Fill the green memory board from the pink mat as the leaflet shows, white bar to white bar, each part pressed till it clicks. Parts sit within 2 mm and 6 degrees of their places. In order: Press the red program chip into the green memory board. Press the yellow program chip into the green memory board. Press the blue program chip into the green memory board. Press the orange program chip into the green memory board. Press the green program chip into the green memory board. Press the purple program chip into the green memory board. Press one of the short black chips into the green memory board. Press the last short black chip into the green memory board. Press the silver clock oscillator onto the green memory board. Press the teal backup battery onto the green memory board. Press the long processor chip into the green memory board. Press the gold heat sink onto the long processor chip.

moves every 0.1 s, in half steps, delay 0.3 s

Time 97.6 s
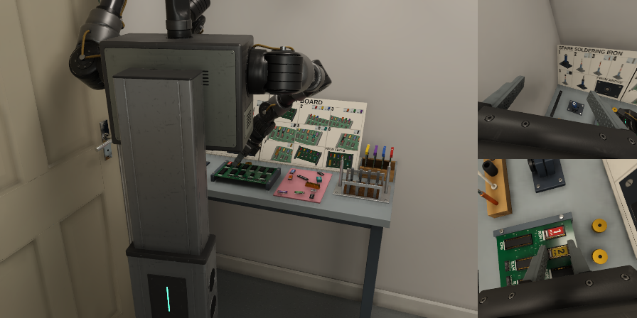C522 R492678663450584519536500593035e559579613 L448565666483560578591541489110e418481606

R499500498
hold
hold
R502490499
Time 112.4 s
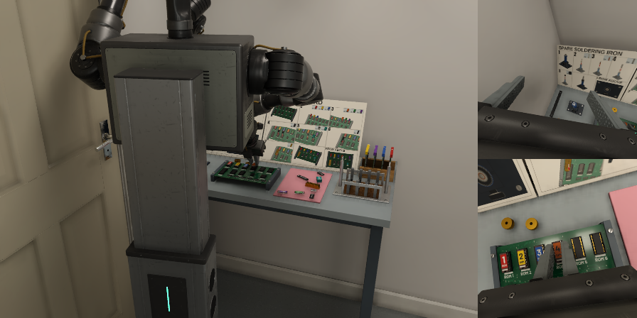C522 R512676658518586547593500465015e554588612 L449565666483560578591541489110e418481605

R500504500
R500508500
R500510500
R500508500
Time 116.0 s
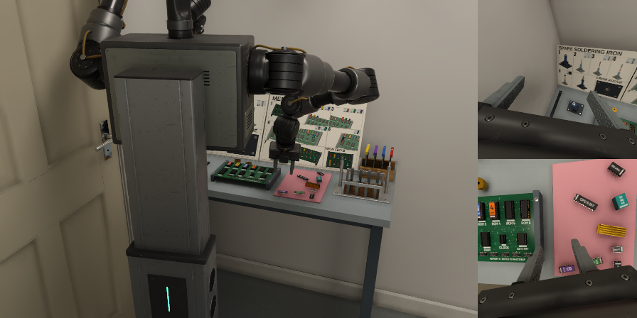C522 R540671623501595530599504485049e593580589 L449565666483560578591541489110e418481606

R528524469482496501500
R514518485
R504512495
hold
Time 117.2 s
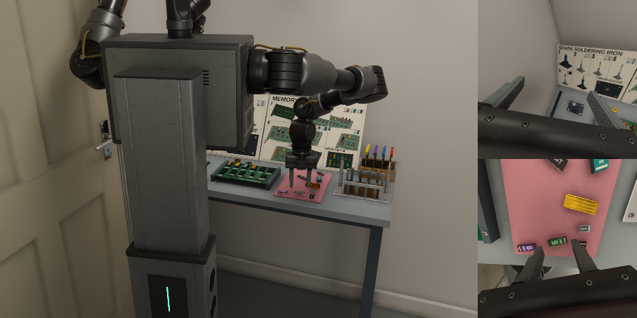C522 R552679609500600500600500493049e598578584 L449565666483560578591541489110e418481606

R500518500
R500510500
hold
hold
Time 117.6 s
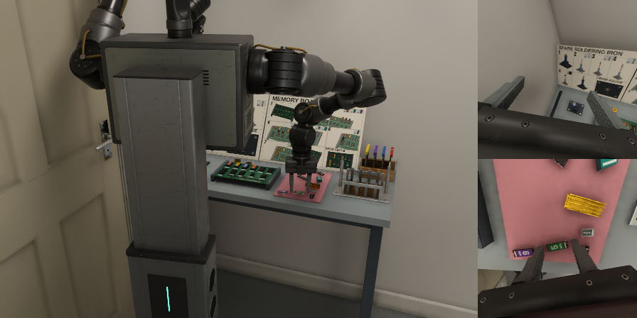C522 R552684609500600500600500494049e597581584 L449565666483560578591541489110e418481606

R499500498500500500460
R500500500500500500460
R500500500500500500460
R500500500500500500460
R500500500500500500490
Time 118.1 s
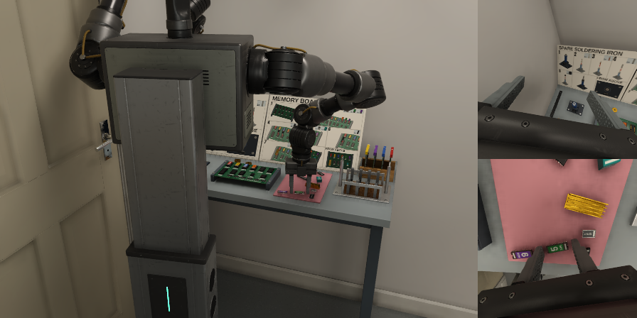C522 R552685609500600500600500494049e597582584 L448565666483560578591541489110e418481606

R500500500500500500490
R500500500500500500490
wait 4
R498488501
R496476505500506500500
R487466517503522501500
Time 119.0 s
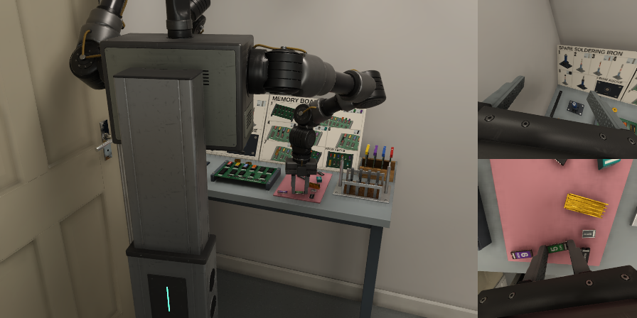C522 R552685609500600500600500494035e597582584 L448565666483560578591541489110e418481606

R475462531509540499500
R461464549520558502500
R453470561531572505500
R449478567538582510500e479514519
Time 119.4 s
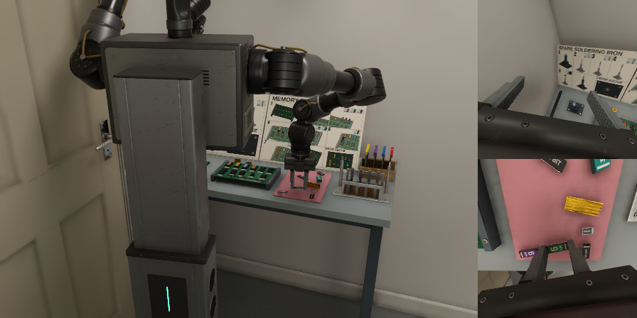C522 R551680611500600502599501484035e597580585 L449565666483560578591541489110e418481606

R447480571539586514500e469520526
R444484573526588520500e455518538
R443490576507590524500e440512552
R445496575487590524500
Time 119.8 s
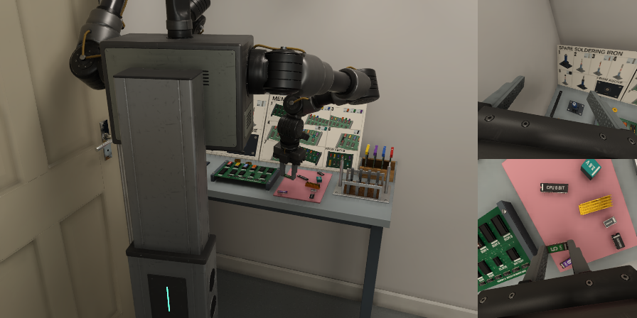C522 R541674624502597523578513438035e594580588 L448565666483560578591541489110e418481606

R447498571471586522500
R450502565465580519500e406488568
R457506556468572512500e402484563
R463510548478560506500
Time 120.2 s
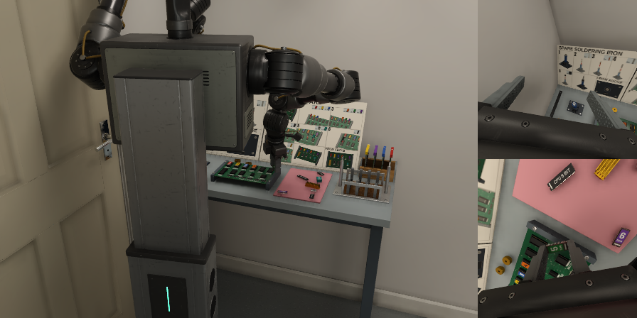C522 R530672639503597523523521405035e582583598 L449565666483560578591541489110e418481605

R472516535488546503500
R482518525494530501500
R492516514498518501500
R499510505
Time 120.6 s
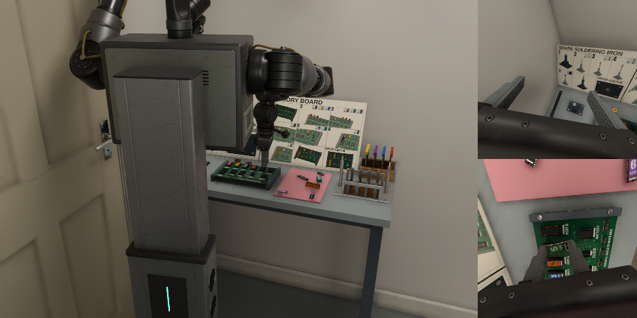C522 R521674650500600502475502403035e563582610 L448565667483560578591541489110e418481605

hold
hold
hold
R499504498
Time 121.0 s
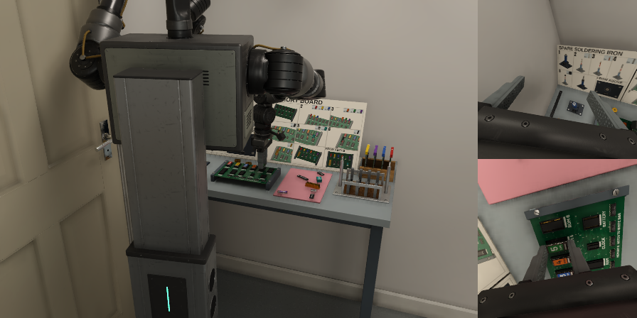C522 R520677653500600500464500407035e557584612 L449565666483560578591541489110e418481605

R500508500
R500510500
R500508500
R499508498
R500510500
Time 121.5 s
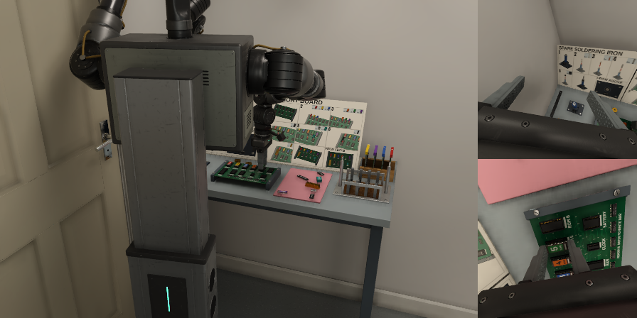C522 R520678653500600500465500406035e557585612 L448565666483560578591541489110e418481606

R500512500
R500516500
R500520500
R502524499
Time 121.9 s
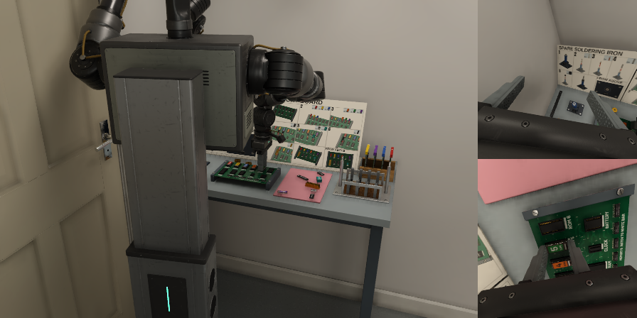C522 R519679653500600500465500406035e557586612 L448565666483560578591541489110e418481606

R502524499
hold
hold
R500514500
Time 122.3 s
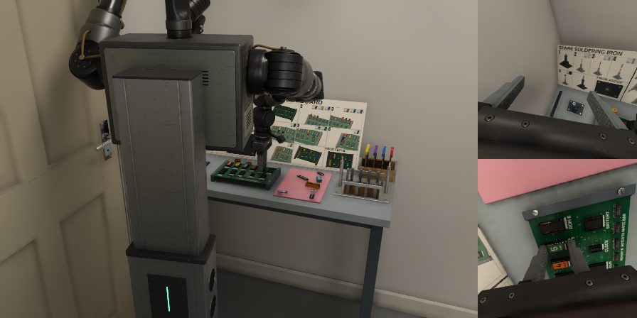C522 R519680653500600500465500406035e556586612 L448564666483560578591541489110e418481606

R500504500
R500500500
R500498500500500500510
R500498500500500500509
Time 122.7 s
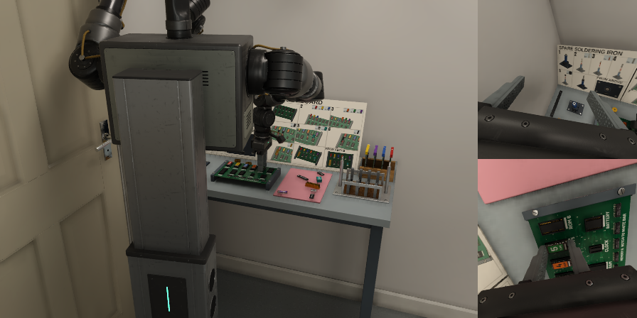C522 R519680653500600500465500406035e556586612 L448565666483560578591541489110e418481606

hold
hold
hold
hold
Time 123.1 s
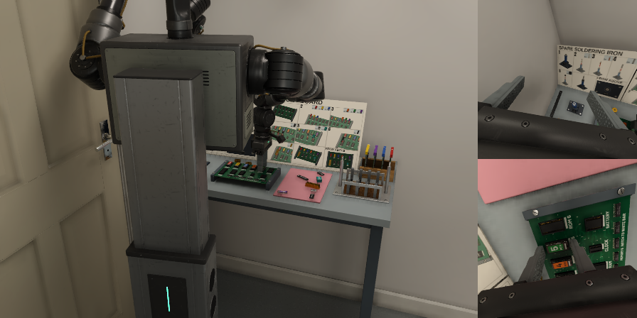C522 R519679653500600500465500406044e556586612 L448565666483560578591541489110e418481605

R499490498
R501478495502496499500
R505468485508482498500
R511468472515466498504
R519472458525450495500
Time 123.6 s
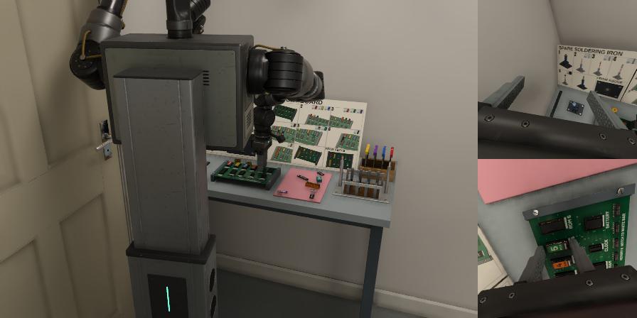C522 R519679653500600500465500406044e557586612 L449565666483560578591541489110e418481605

R525480448536436490500
R525486441545428485500e589494449
R527490435548426479500e583502444
R526494431541424471500e568510446
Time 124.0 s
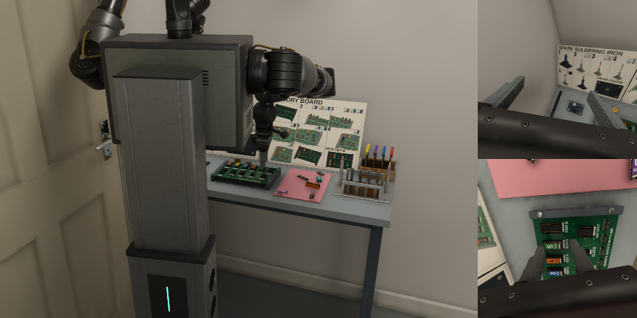C522 R522673648501599511486511402048e567582608 L448565667483560578591541489110e418481606

R527498428530420464500e555508451
R530504429510420459500
R530508429496422454500
R528514434487428454500
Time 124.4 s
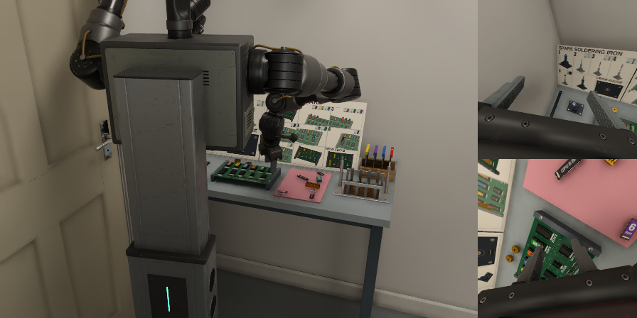C522 R527670635502591542540538416048e584582598 L449565666483560578591541489110e418481605

R522518443486436462500
R519520454490448468500
R517522462497460476500
R511522475501474486500
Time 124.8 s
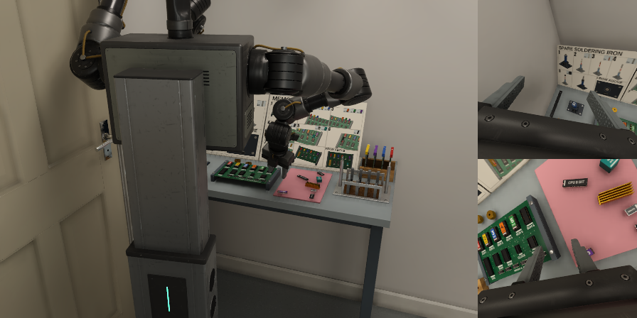C522 R533672620505589545586519453048e588582594 L449565666483560578591541489110e418481605

R508520486500486493500
hold
R500504500
hold
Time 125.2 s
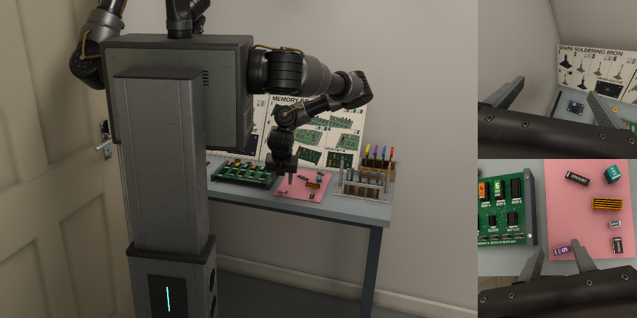C522 R536675613507590543598502479048e589584591 L448565666483560578591541489110e418481605

hold
hold
hold
R500512500
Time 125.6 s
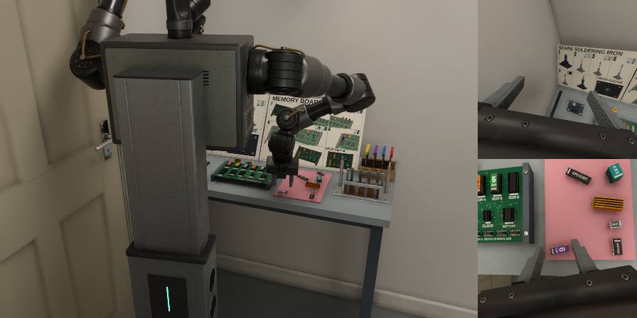C522 R537677612507590543599500483048e590586590 L448565666483560578591541489110e418481605

R500522500
R500528500
R500522500
R502516499
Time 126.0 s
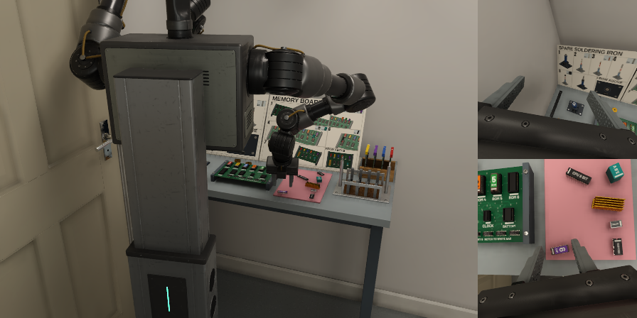C522 R537678612507590543598500483048e590586590 L449565666483560578591541489110e418481605

R500510500e502502499
hold
hold
hold
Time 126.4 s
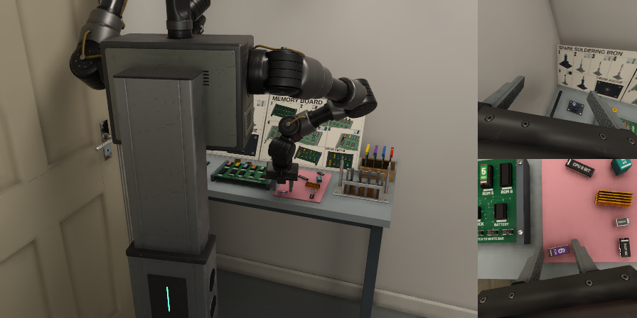C522 R537683612508590543598500483048e591590587 L449565666483560578591541489110e418481605

R502500499500498500460
R502500499500498500460
R499500498500500500460
R497500499500500500460
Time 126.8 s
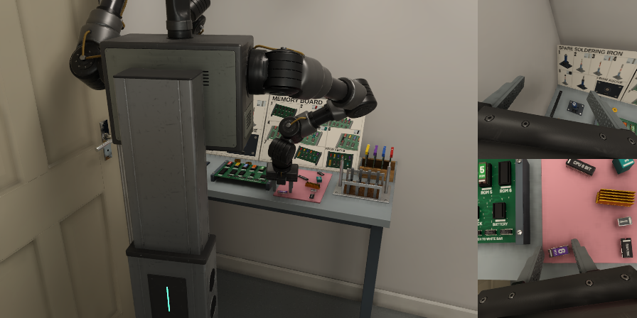C522 R537684612507590543598500483048e591589587 L448565666483560578591541489110e418481605

R498500501500500500490
R500500500500500500490
R500500500500500500490
hold
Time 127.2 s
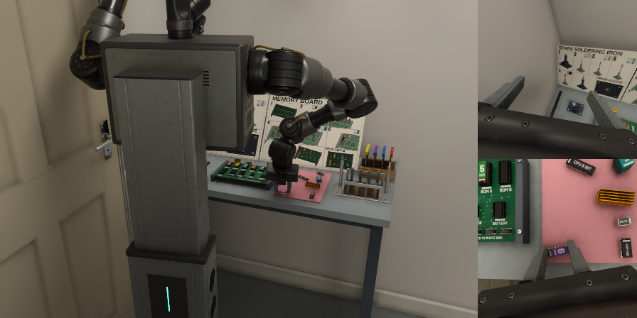C522 R537684612507590543599500483035e591589587 L449565666483560578591541489110e418481605

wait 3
R500488500
R499476503499496498500
R495464519497484495500
R491460536498468489500
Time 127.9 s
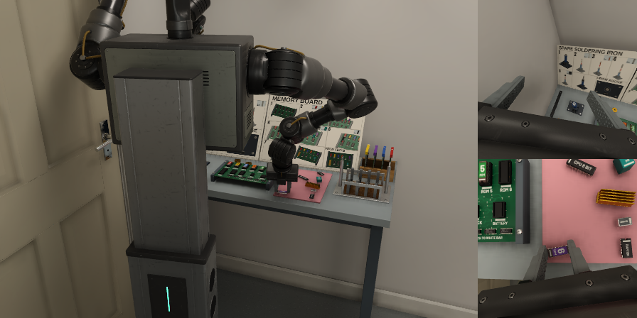C522 R537684612507590543599500483035e591589587 L448565666483560578591541489110e418481605

R484460556501450478500
R480466568504436467500
R475474580503426466500e472458542
R476482584496418474500e492454521
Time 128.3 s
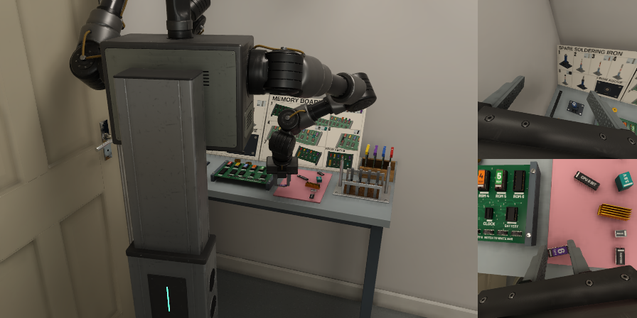C522 R536677615505590543600497495035e591584590 L449565666483560578591541489110e418481605

R476490582484418496500e515456498
R481496574476418514500e523462488
R482500564476426526500
R486504555482434529500
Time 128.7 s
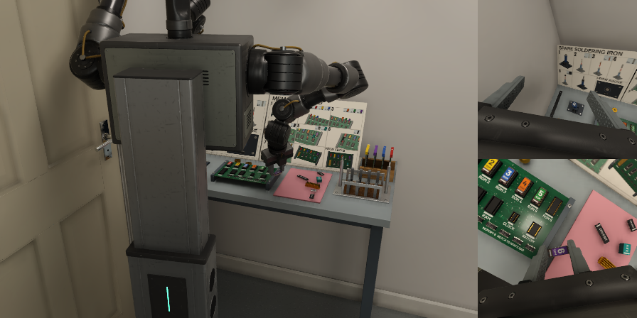C522 R531672631502589545587476543035e586576598 L448565666483560578591541489110e418481605

R488510547491448524500
R489514539499458517500
R490518522501474509500
R496516509500488504500
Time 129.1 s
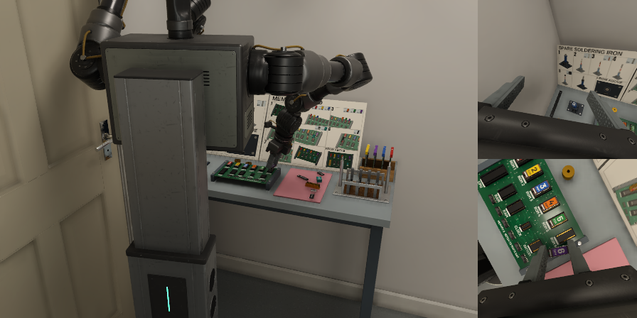C522 R528672643475593526559493581035e588570597 L449565666483560578591541489110e418481605

R498510501500496500500
hold
R500500500
R500500500500500500500
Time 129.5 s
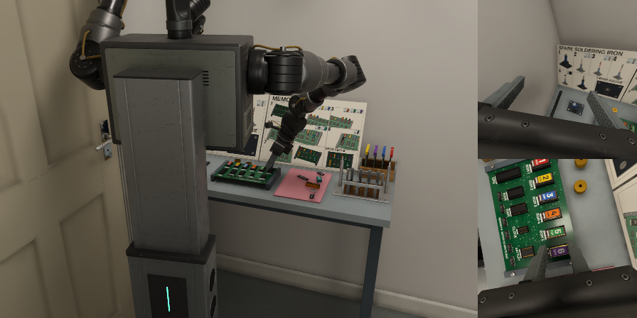C522 R526675650459590515536500593035e584573600 L448565667483560578591541489110e418481605

hold
R500504500
R502510499
R500510500
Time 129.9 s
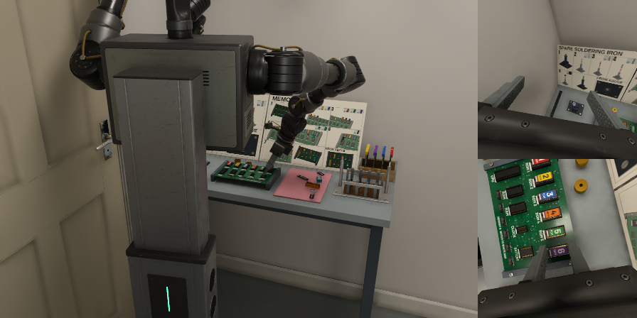C522 R526676650459590515535500594035e584574600 L448565666483560578591541489110e418481605

R500508500
R500508500
R499510498
R499512498
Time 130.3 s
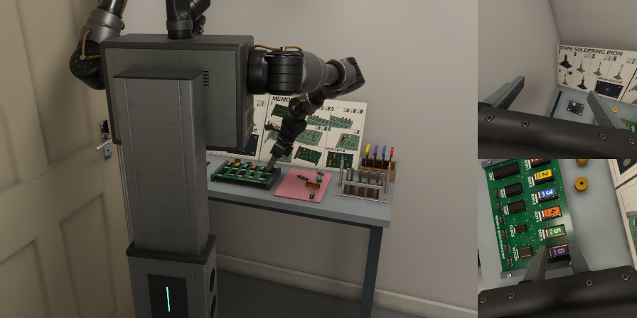C522 R526677650459590515535500594035e583575600 L449565666483560578591541489110e418481605

R499516498
R500522500
R500526500
hold
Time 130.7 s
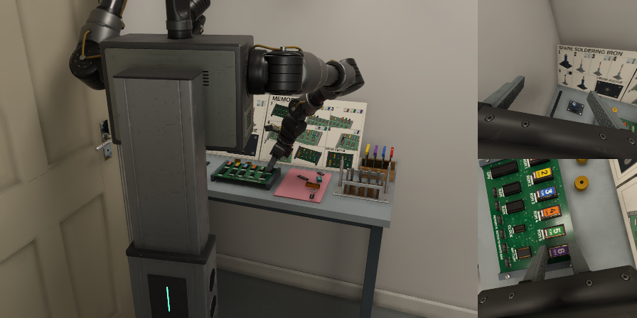C522 R526678650459590516535500594035e583575600 L448565666483560578591541489110e418481605

hold
hold
R500514500
R500506500
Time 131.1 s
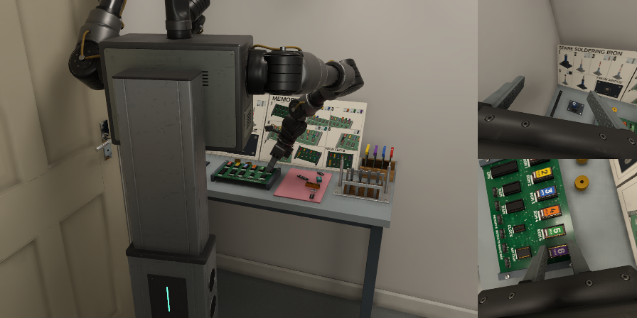C522 R526678650459590516535500594035e583576600 L448564665483560578591541489110e418481605

R500500500
R500498500500500500510
R500498500500500500509
hold
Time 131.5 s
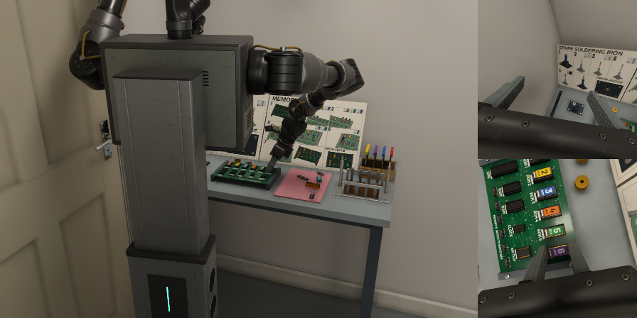C522 R526678650459590515535500594035e583576600 L448565666483560578591541489110e418481605

hold
hold
hold
hold
hold
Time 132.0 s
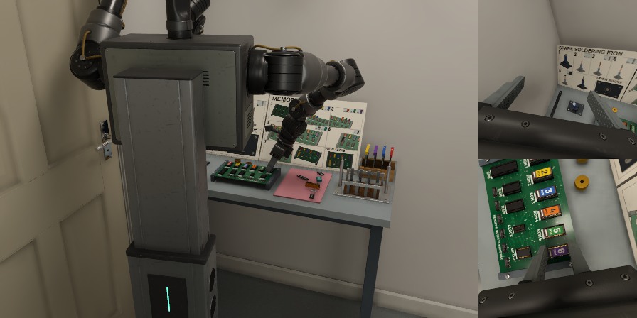C522 R526678650459590515535500594035e583576600 L448565666483560578591541489110e418481605

hold
hold
R500488500
R506476499501502497500
R526466501504512491500
